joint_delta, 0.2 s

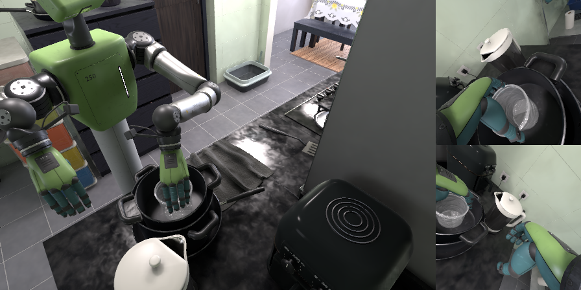R joints 68 79 -42 134 72 -95 60, 418 -327 1154, -1 0 -100, 98 -19 -1, 56, tips 15 11 124, 21 83 126, 4 82 125, -12 83 122, -28 85 110. L joints 69 6 -65 91 50 -79 31, 532 -142 1045, -1 -1 -100, -71 70 0, 96, tips 15 15 122, 21 -105 125, 4 -98 126, -12 -96 121, -27 -96 107. Camera 917 -414 1659, -44 58 -69, 81 59 -3

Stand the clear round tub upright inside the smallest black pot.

Rt500500500i500500500m500500500r500500500l500500499 L498501499501499501500500t500500500i500498499m500497500r500497500l499499499
